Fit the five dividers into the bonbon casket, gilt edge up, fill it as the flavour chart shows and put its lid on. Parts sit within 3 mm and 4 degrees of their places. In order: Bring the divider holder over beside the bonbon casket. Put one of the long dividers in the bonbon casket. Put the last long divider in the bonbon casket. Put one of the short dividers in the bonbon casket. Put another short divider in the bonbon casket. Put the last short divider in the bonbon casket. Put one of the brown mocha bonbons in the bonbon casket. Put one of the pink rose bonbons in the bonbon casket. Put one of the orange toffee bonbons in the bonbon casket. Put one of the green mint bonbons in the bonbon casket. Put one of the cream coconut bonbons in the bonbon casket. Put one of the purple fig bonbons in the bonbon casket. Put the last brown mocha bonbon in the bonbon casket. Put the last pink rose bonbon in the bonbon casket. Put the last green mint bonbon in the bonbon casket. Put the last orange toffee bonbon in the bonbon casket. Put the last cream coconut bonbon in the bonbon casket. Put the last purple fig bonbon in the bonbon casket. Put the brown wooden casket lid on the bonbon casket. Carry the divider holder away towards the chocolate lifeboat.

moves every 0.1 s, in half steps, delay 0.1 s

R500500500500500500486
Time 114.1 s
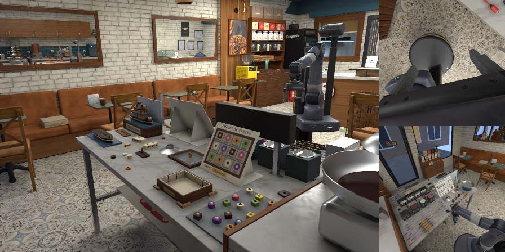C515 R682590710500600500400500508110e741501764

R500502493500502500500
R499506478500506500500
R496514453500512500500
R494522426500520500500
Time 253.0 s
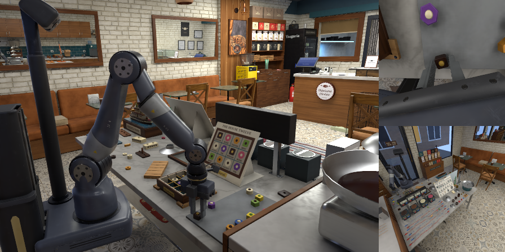C515 R506638455500600500582500443029e456510460

R500500500501500498497
hold
R498498499500500500497
R498498499
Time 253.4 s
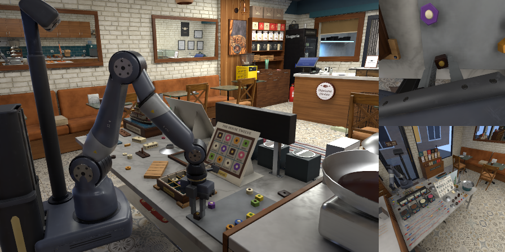C515 R506638455500600500582500443024e456510460

hold
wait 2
R500486500
R499468504500502500500
R495448517500504500500
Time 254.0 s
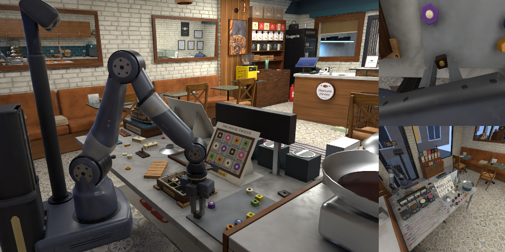C515 R506636455500600500582500443024e455510460

R491438537500506500500
R486446568500512500500
R480464591500518500500
R477480605500520500500
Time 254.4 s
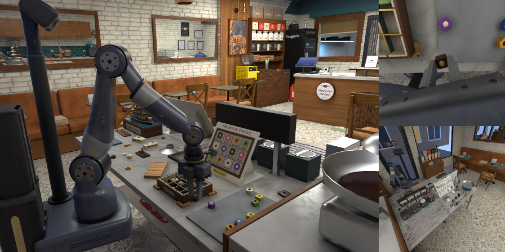C515 R504624466500600500578500437024e445506464

R478494608502518501500
R477502609502518501500
R479506606502520501500
R481512594502518501500
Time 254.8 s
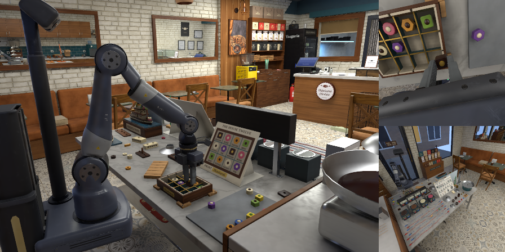C515 R499623490500600499568499427024e441505471

R485520576502516501500
R489524548502510501500
R495522522500506500500
R500514506
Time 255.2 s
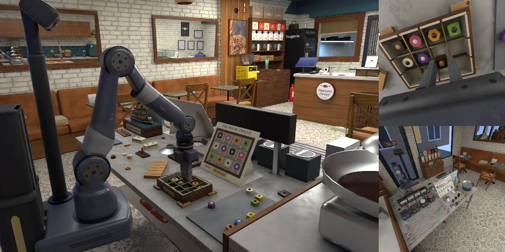C515 R496627504500600499560499420024e444506477

R499508502502500501500
hold
hold
hold
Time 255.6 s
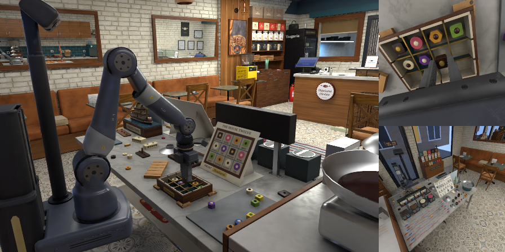C515 R496629504500600500560500420024e445507478

R501514498
R501530498
R501532498
R500522500
R498512499
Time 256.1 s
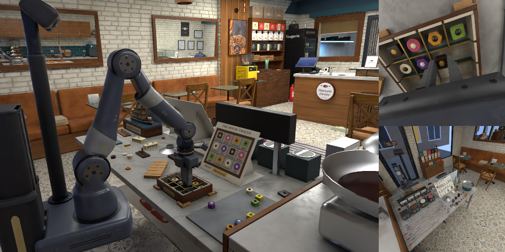C515 R496634504500600500560500420024e449509480

R500504500500500500503
hold
hold
hold
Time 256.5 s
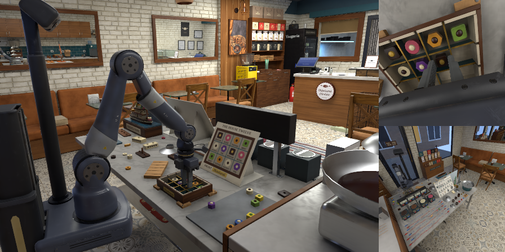C515 R496636504500600500560500420027e450509481

R499486497
R501472496500500500509
R510464491501496498500
R522466483500490500500
R536474474500480500500
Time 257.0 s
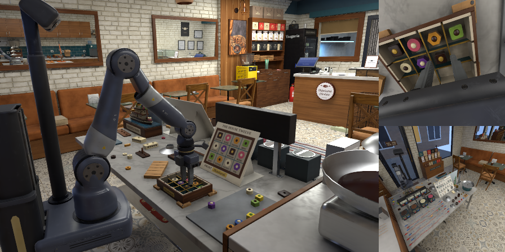C515 R497631504500600500561500421036e447508479

R548484467500472500500
R552490463500466500500
R554494462500464500500
R554496462500462500500
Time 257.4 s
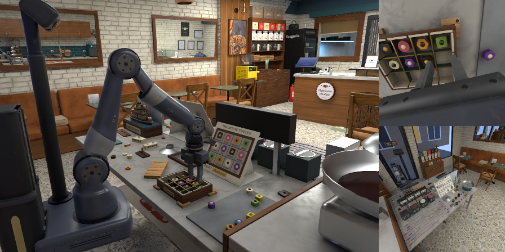C515 R507627497500600500575500434036e450508476

R554498463498462499500
R554500463499464497500
R556500462501462498500
R554498463500462500500
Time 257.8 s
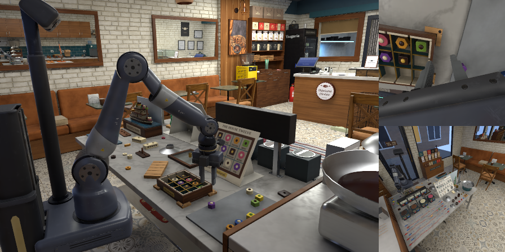C515 R519626489500600500591500458036e457511474

R554498463498464499500
R553498461498464499500
R553500461500462500500
R554500462500462500500
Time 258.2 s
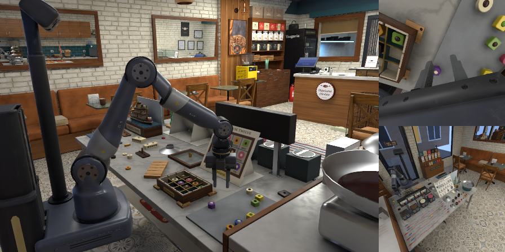C515 R531626481500600500599500485036e465515471

R554498463501464498500
R554498463501464498500
R554498463498462499500
R554500463498462499500
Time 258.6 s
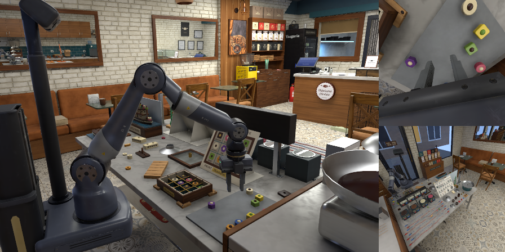C515 R543626473500600501599500513036e472520467

R554500463501462498500
R552502463501462498500
R554502462500464500500
R552506463500466500500
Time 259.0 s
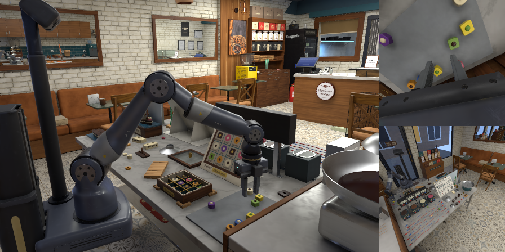C515 R555627465500600500591500541036e480527464

R548512467499470497500
R532518479499480497500
R516518487500490500500
R504512495
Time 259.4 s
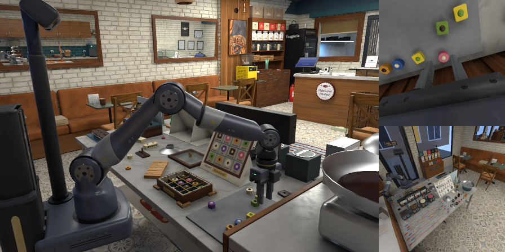C515 R565630459500600500581500559036e488535461

hold
hold
hold
hold
R498512499
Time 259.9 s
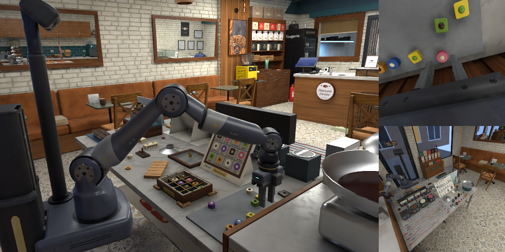C515 R566631458499600500580500560036e489537461

R498524499
R500528500
R498524499
R498516499
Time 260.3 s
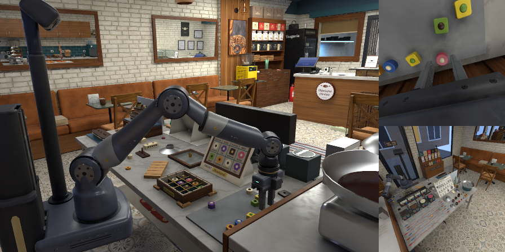C515 R566636458499600500580500560036e490538461

R498506499
hold
R498498499500500500497
R498498499500500500496
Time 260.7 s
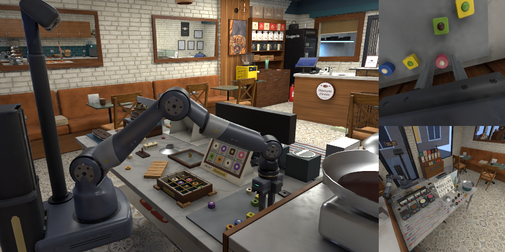C515 R566638458500600500580500560036e491539460

hold
R498498499501500498497
hold
R498498499500500500497
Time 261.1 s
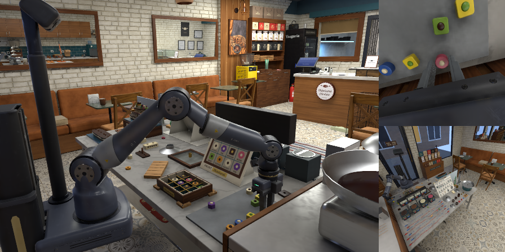C515 R566638458500600500580500560029e491539460

hold
hold
R497498501500500500497
hold
hold
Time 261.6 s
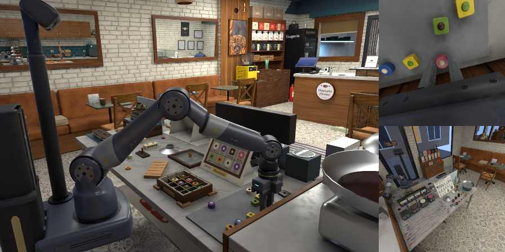C515 R566638458500600500580500560026e491539460

hold
R498484499
R496468500
R484448508500504500500
R467438519500508500500
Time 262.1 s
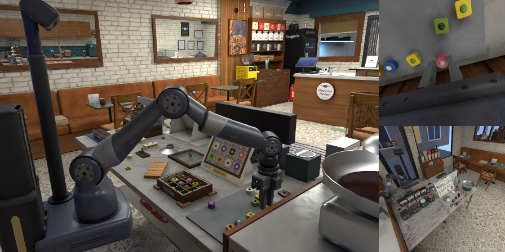C515 R565634458500600500580500560026e489538461

R441444534500514500500
R418462547500520500500
R407480553500522500500
R404490556500522500500
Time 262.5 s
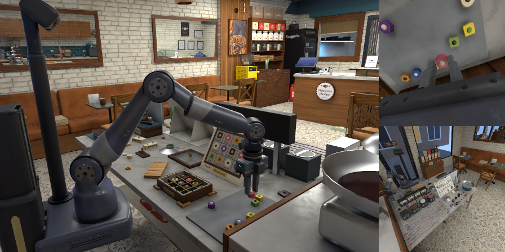C515 R552623466500600500587500550026e479526464

R404498556500520500500
R403500558500520500500
R403500558501522503500
R404500556501522503500
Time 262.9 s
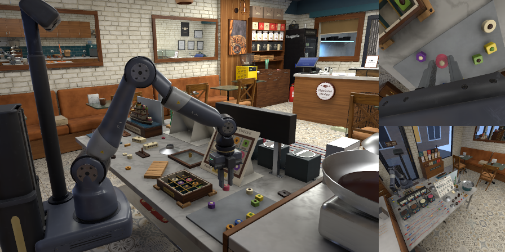C515 R531623479501600500593499536026e464515469

R404502556500522500500
R407504555500522500500
R420512548501520503500
R435518538501518503500
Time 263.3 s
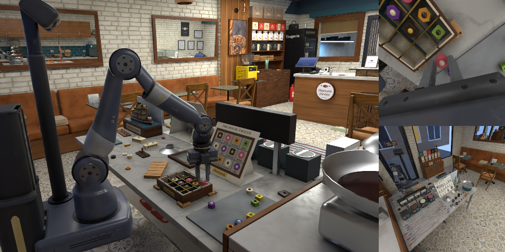C515 R511624491501600499598500519026e451508473

R460522525502512501500
R480520511
R493514501
R498508499
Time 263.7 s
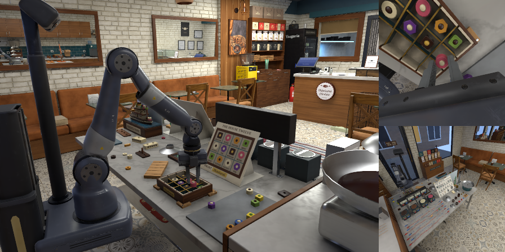C515 R503628496500600500599500512026e448507475

hold
R500500500500502500500
hold
R501498498500500500500
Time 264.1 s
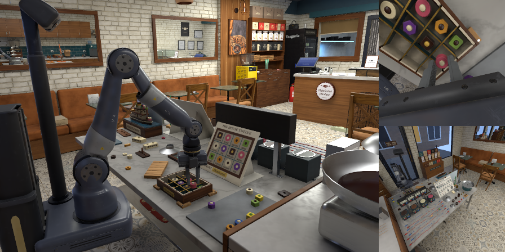C515 R503629496500600500599500512026e448508475

R501500498
R500514500
R500528500
R500530500
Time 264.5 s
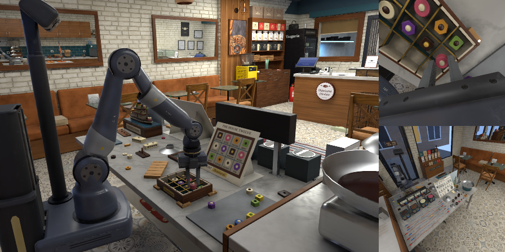C515 R503631496500600500599500512026e449508476

R499524497
R499514497
R500504500500500500503
R500500500
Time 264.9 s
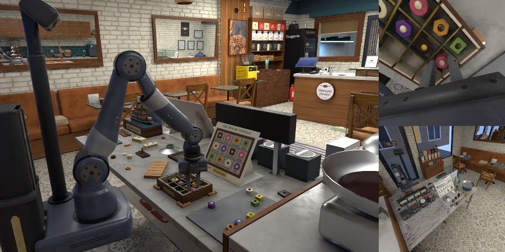C515 R503636496500600500599500512026e453510477

hold
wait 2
R498496499
R497492501
R497482501
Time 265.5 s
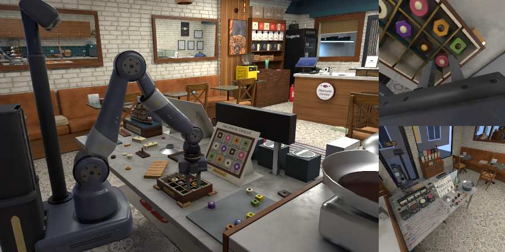C515 R503635496500600500599500512029e453510477

R503472499501500498511
R516468492500502500500
R536466485500508500500
R566474475500514500500
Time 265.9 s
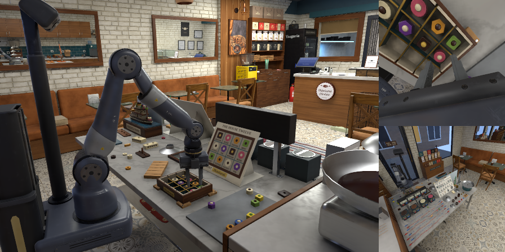C515 R505629495500600500599500511040e450508476

R589484467500518500500
R599494462500520500500
R602496461500522500500
R602498461500522500500
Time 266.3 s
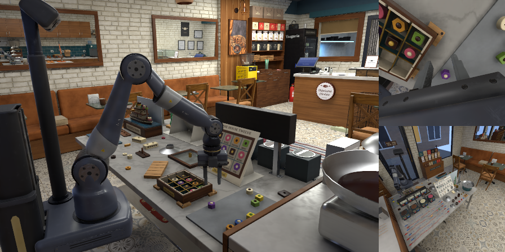C515 R525626488500600500600500497040e459512474

R604500462500522500500
R599502462499522497500
R599502462499522497500
R586506468501522498500
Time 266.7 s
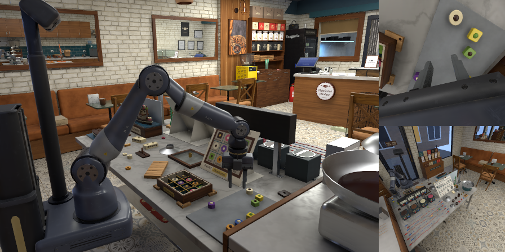C515 R547627480500600500598500480040e473522471

R569514474500518500500
R542518482500512500500
R520518493
R507510499499502497500
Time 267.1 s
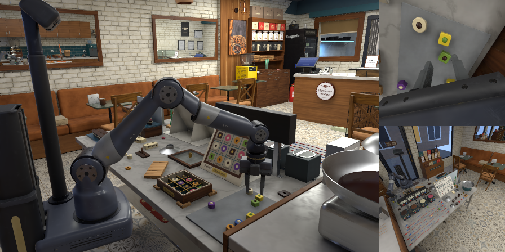C515 R560630475499600500595501469040e484532469

R500506500
hold
R498498499
hold
R498498499
R498500499
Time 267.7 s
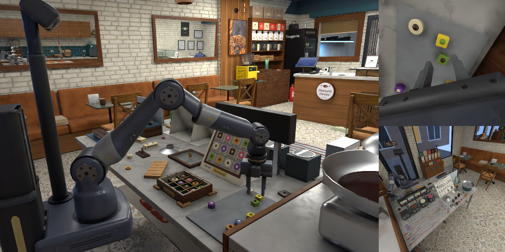C515 R561632475500600500595500468040e485533469

R498510499
R498522499
R498528499
R498526499
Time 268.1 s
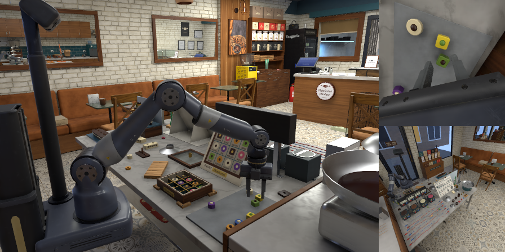C515 R561635475500600500595500468040e486534469

R498516499
hold
hold
R498498499500500500497
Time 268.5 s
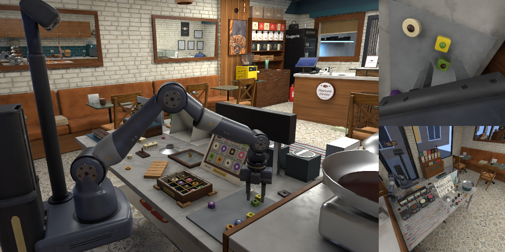C515 R561638475500600500595500468040e487535469

hold
R498498499500500500497
hold
R498498499500500500497
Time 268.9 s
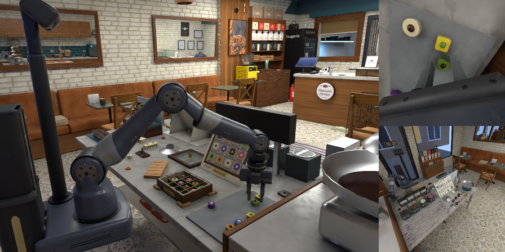C515 R561638475500600500595500468034e487535469

hold
R498498499500500500497
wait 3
R498486499
R496470500
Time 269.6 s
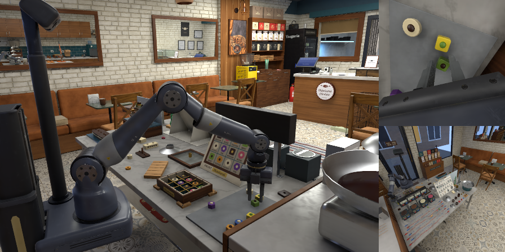C515 R560638475500600500595500468030e487535469

R487450506501506498500
R471440512501512498500
R452446522500522500500
R437464528501530503500
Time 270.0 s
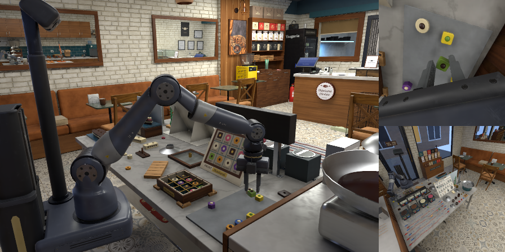C515 R557627477501600500593499462030e482529469

R428478534502534501500
R423486536500536500500
R424494534500536500500
R423498536500536500500
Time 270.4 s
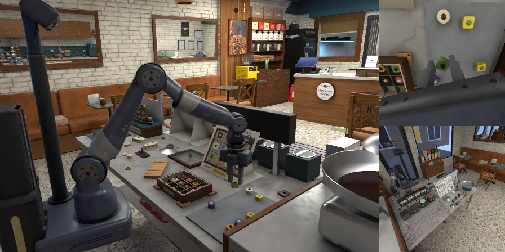C515 R541623484500600500580500439030e471520472

R424500534502534501500
R424500534501534503500
R423500536501536503500
R423498536500536500500
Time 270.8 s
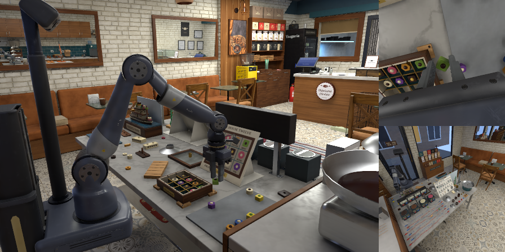C515 R524623492500600500561500421030e460513474

R424498534500536500500
R423500536500536500500
R423500536502536501500
R426500535502536501500
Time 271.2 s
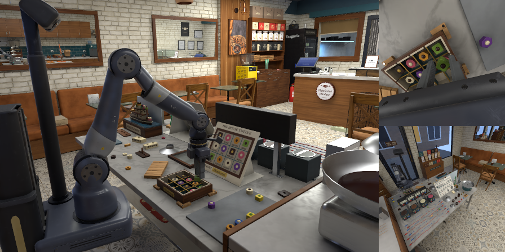C515 R508623500501600499537499407030e449508476

R424500534502536501500
R423500536501536503500
R423502536501536503500
R426506535500534500500
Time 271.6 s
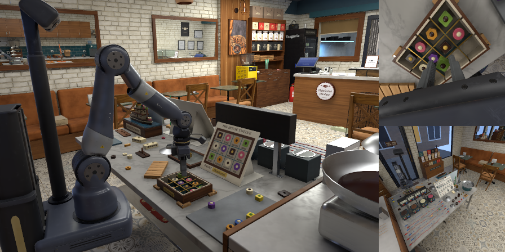C515 R491623508500600500511500401030e440505477

R433512531500532500500
R442518526502528501500
R461522517502520501500
R482520508
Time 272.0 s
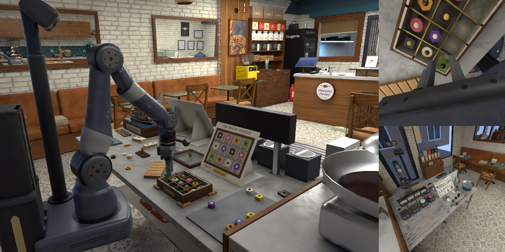C515 R477626514501600500489500401030e434504478

R495514502499502502500
hold
R500500500502500501500
hold
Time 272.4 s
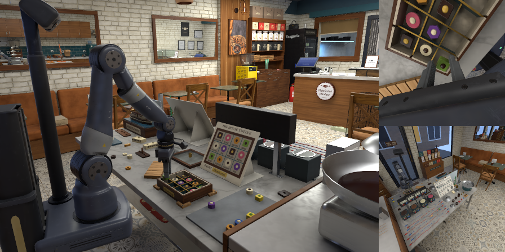C515 R476629515500600499486499401030e435504480

R501500498
hold
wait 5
R501514498
R501530496
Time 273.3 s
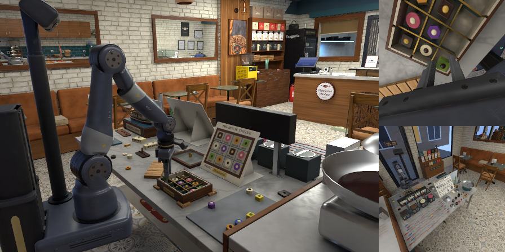C515 R476629515500600500486500401030e435504480

R501530498
R498522499
R498512499
R501506498500500500503
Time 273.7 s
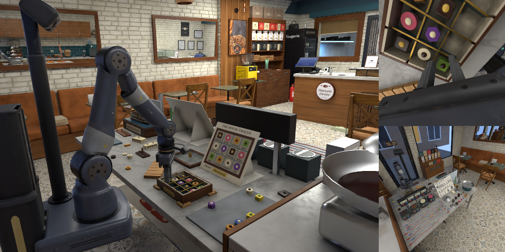C515 R476635515500600500486500401030e439506483

hold
hold
hold
hold
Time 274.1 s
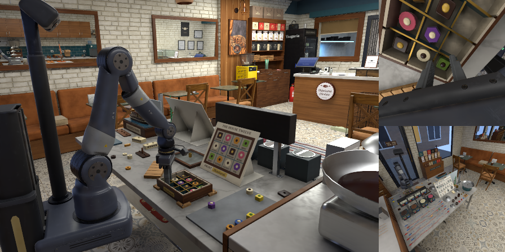C515 R476636515500600500486500401033e440506484

hold
R501496498
R503492499
R503482499
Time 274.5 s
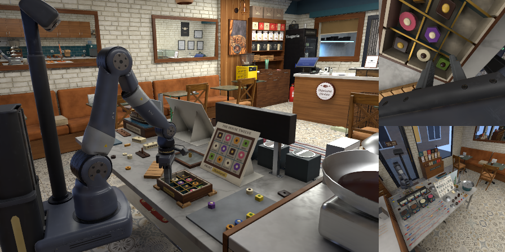C515 R477635515500600500486500401033e440506483

R504474495500502500500
R511468483500504500500
R522468466500510500500
R538476442500518500500
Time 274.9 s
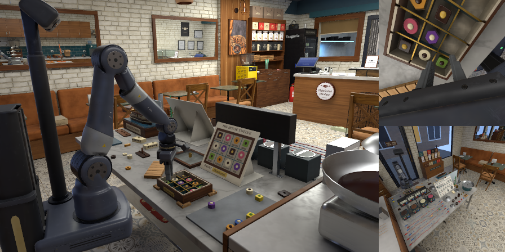C515 R478629513500600500484500401033e437505480

R553484422500524500500
R561492413500530500500
R562496411498530499500
R561500408498530499500
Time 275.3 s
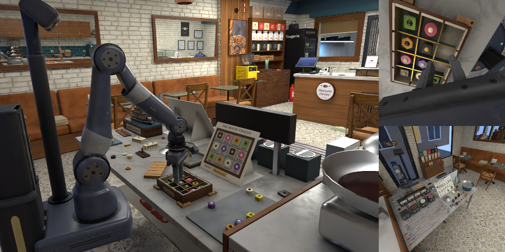C515 R490626496499600501465500406033e438504474

R561500408498530499500
R563500409498532499500
R562500411498530499500
R562500411498530499500
